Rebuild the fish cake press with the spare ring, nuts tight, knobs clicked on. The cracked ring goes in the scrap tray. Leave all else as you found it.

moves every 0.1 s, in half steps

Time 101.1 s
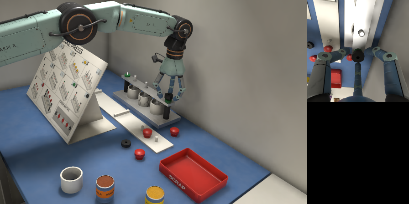C528 R527614489500600500598500522046t500469647i527516647m474516646e452545445

R500500500500608500500
R500500500500600500500
R500498500498562499500
R500500500500522500500
hold
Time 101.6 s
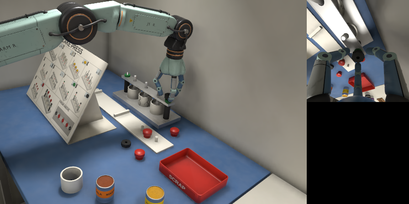C528 R527614489500600500593501463046t500469647i527516647m474516646e452545445

hold
Rt500506500i495497500m504497500
R500500500500496500500t500512500i489494500m510494500
R500500500500488500500t500512500i489494500
R500500500500476500500t500504499i495497498m504498499
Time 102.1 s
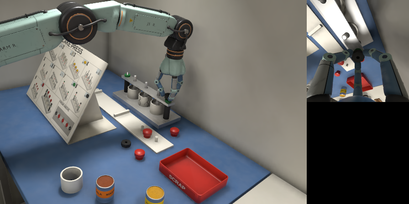C528 R527614489500600500595501470029t500478647i519512647m480512647e452545445

R500500500500442500500t500508496i489494495m511494495
R500500500500408500500t500514493i484489490m518490490
R500500500503396499500t500515493i483489490m519490490
R500498500503390499500t500516492i481487488m521490488
R500498500500392500500t500518491i479486487m523490487
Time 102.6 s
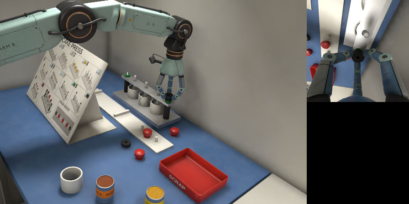C528 R527614489500600500589500547027t500479646i518511646m481510646e452544445

R499498502500392500500t500518491i478485486m524489486
R499498502502392501500
R499498502502392501500
R499498502500390500500
R499498502500392500500
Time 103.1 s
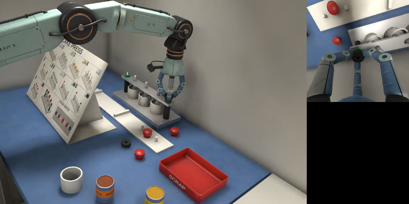C528 R527614489500600500495500600026t500479646i518511646m481509645e452545445

R499498502502390501500
R500498500502392501500
R498498499502390501500
R497498501502392501500
R500498500503390499500
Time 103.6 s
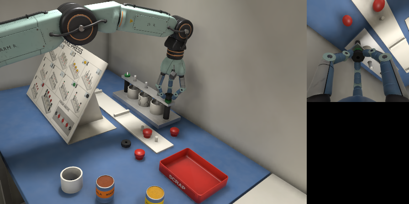C528 R527614489500600500411500546026t500479646i518511646m481510645e453545445

R498498499503392499500m524490487
R498498499500392500500
R500498500500402500500
R500498500500436500500
hold
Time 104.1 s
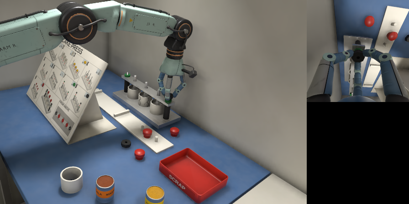C528 R527614489500600500405500470026t500480646i518511646m482510645e452545445

Rt500515493i481487488m521491489
Rt500512495i485489491m517494492
hold
hold
R499496497i484489491m516493492
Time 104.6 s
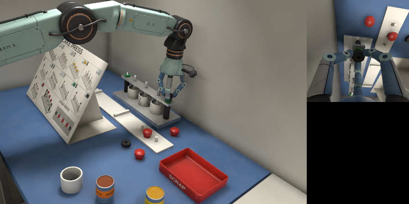C528 R527614489500600500405500469027t500479646i519511646m482511646e452545445

hold
Rt500513494i482489490m517492491
Rt500515492i480487488m520491489
Rt500517491i478486486m522490487
Rt500518491i477486485m523489486
R498498499
Rm523489487
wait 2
R500500500
hold
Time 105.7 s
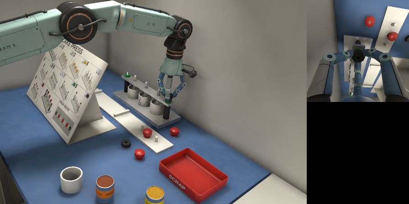C528 R527614489500600500405500469026t500480645i519511646m482511645e452545445

hold
hold
R498498499t500512495i483490491m516492492
R501496498500504500500t500504499i495497498m505498498
R501496498500510500500t500499500i501501500m499501500
R501496498500522500500t500497500i503502500m497501500
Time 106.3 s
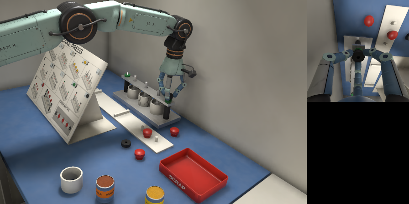C528 R527614489500600500403500474030t500478646i521511646m481512646e452545445

R500498500500558500500t500495500i504503500m496502500
R498498499500592500500t500492500i506504500m493503500
R498500499500604500500t500492500
R500500500500606500500t500495500
R500502500499608502500
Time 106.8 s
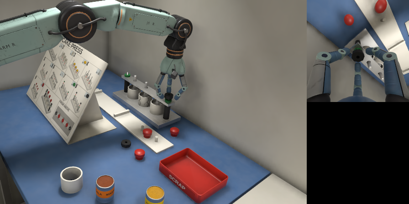C528 R527613489500600501419500558046t500469646i527515646m474515646e452544445

R500500500497610501500
R500500500498610499500
R499500502500608500500
R500500500500608500500
R500502500497610501500
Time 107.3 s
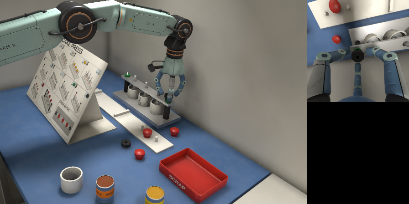C528 R527613489500600500511500599046t500469646i527516646m473515646e452544445

R500500500498608499500
R500500500500608500500
R500498500500608500500
R500500500498610499500
R500500500498608499500
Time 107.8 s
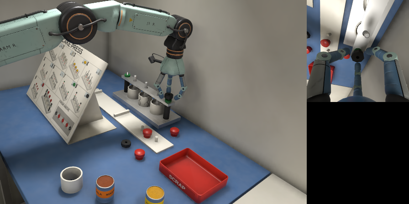C528 R527613489500600500591500542046t500469646i527516646m473515646e452545445

R500500500500608500500
R500500500500608500500
R500500500500600500500
R500500500500564500500
R500500500500522500500
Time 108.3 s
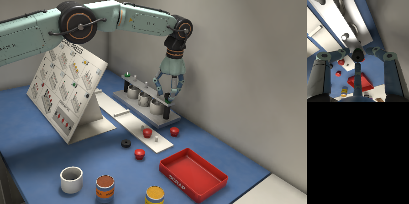C528 R527613489500600500594500465046t500469646i527516646m473515646e452544445

R500500500
hold
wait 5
Rt500511500i490494500m509495500
R500502500500496500500
R500502500500488500500t500511500i490494500m509495500
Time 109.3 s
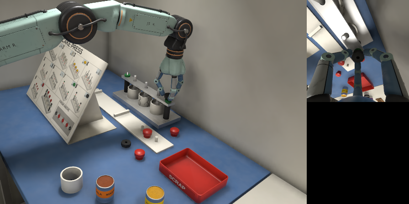C528 R527614489500600500594500466030t500478646i520511647m479512646e452545445

R500500500500476500500t500501499i497498498m503499499
R499500502500444500500t500506497i490494495m511494495
R499500502500410500500t500513493i482489489m519490489
R500500500502396501500t500516492i480487487m522489487
R500498500502390501500t500517491i479486486m524488486
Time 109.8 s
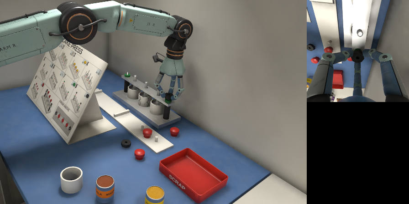C528 R527614489500600500593500536027t500479645i518511645m481510645e452545445

R500498500502392501500i480486487
R500498500502390501500t500516492m522489487
R500498500501392498500
R500498500501390498500
R499498502502392501500
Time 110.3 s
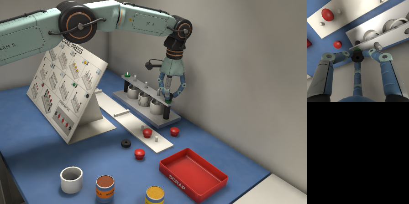C528 R527614489500600500515500599026t500479645i518511645m481510645e452544445

R500498500502392501500
R500498500500392500500
R500498500500388500500
R502498501502390501500
R500498500502394501500
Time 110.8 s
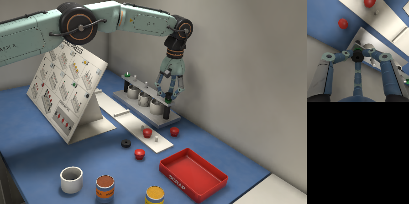C528 R527613489500600500423500563026t500479645i518510645m482511645e452545445

R499500502502392501500
R499500502502390501500
R500500500500390500500t500517492m520488489
R500500500501400498500
R500500500503438499500
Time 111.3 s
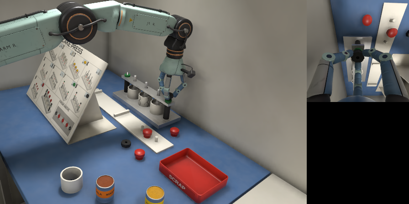C528 R527613489500600500402500478026t500479645i519510645m482511645e452545445

R500500500502476501500
Rt500514493i482488489m517489490
Rt500511495i486491492m513491493
R499498502
R499494502i486491493
